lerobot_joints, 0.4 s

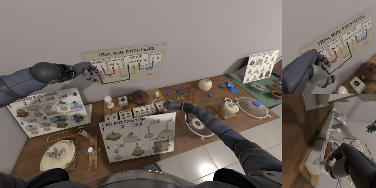R joints 23 41 -43 70 132 -42 -161, 578 -208 73, 78 31 -54, -28 95 14, 0, tips 13 39 123, 16 59 126, 7 45 63, -10 43 56, -22 42 51. L joints 78 76 -75 126 50 -51 66, 538 253 395, 30 -26 -92, -95 0 -31, 14, tips 15 -26 124, 15 -68 126, 6 -43 74, -10 -40 66, -21 -39 60. Torso joints 828. Base. Head 0 50. Camera 126 3 735, 64 0 -76, 0 -100 0
{"right_j1.pos": 23.4, "right_j2.pos": 41.3, "right_j3.pos": -43.5, "right_j4.pos": 70.0, "right_j5.pos": 132.4, "right_j6.pos": -41.7, "right_j7.pos": -160.9, "right_grip.pos": 0, "right_thumb_x.pos": 13.1, "right_thumb_y.pos": 38.7, "right_thumb_z.pos": 123.1, "right_index_x.pos": 15.6, "right_index_y.pos": 59.1, "right_index_z.pos": 125.6, "right_middle_x.pos": 6.6, "right_middle_y.pos": 45.2, "right_middle_z.pos": 62.6, "right_ring_x.pos": -10.4, "right_ring_y.pos": 43.4, "right_ring_z.pos": 56.1, "right_little_x.pos": -22.1, "right_little_y.pos": 42.2, "right_little_z.pos": 51.0, "left_j1.pos": 78.1, "left_j2.pos": 75.6, "left_j3.pos": -74.8, "left_j4.pos": 126.2, "left_j5.pos": 50.5, "left_j6.pos": -51.0, "left_j7.pos": 66.1, "left_grip.pos": 15, "left_thumb_x.pos": 15.0, "left_thumb_y.pos": -26.2, "left_thumb_z.pos": 124.3, "left_index_x.pos": 15.2, "left_index_y.pos": -67.5, "left_index_z.pos": 125.8, "left_middle_x.pos": 6.2, "left_middle_y.pos": -43.2, "left_middle_z.pos": 74.2, "left_ring_x.pos": -9.7, "left_ring_y.pos": -40.3, "left_ring_z.pos": 65.9, "left_little_x.pos": -21.1, "left_little_y.pos": -39.3, "left_little_z.pos": 59.6, "t1.pos": 827.9, "forward.pos": 0.0, "left.pos": 0.0, "turn_left.pos": 0.0, "pan.pos": 0.1, "tilt.pos": 49.9}

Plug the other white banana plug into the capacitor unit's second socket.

{"right_j1.pos": 24.0, "right_j2.pos": 40.2, "right_j3.pos": -43.7, "right_j4.pos": 67.6, "right_j5.pos": 132.1, "right_j6.pos": -42.2, "right_j7.pos": -160.7, "right_grip.pos": 0, "right_thumb_x.pos": 24.6, "right_thumb_y.pos": 71.2, "right_thumb_z.pos": 105.3, "right_index_x.pos": 24.7, "right_index_y.pos": 20.5, "right_index_z.pos": 102.5, "right_middle_x.pos": 6.6, "right_middle_y.pos": 45.2, "right_middle_z.pos": 62.4, "right_ring_x.pos": -10.5, "right_ring_y.pos": 43.5, "right_ring_z.pos": 55.8, "right_little_x.pos": -21.7, "right_little_y.pos": 42.3, "right_little_z.pos": 51.1, "left_j1.pos": 78.1, "left_j2.pos": 75.1, "left_j3.pos": -74.8, "left_j4.pos": 125.7, "left_j5.pos": 50.6, "left_j6.pos": -51.2, "left_j7.pos": 65.9, "left_grip.pos": 15, "left_thumb_x.pos": 15.1, "left_thumb_y.pos": -25.8, "left_thumb_z.pos": 124.3, "left_index_x.pos": 15.1, "left_index_y.pos": -68.0, "left_index_z.pos": 125.7, "left_middle_x.pos": 6.1, "left_middle_y.pos": -43.4, "left_middle_z.pos": 74.4, "left_ring_x.pos": -9.8, "left_ring_y.pos": -40.3, "left_ring_z.pos": 65.5, "left_little_x.pos": -20.9, "left_little_y.pos": -39.4, "left_little_z.pos": 59.7, "t1.pos": 827.4, "forward.pos": 0.0, "left.pos": 0.0, "turn_left.pos": 0.0, "pan.pos": 0.1, "tilt.pos": 49.8}
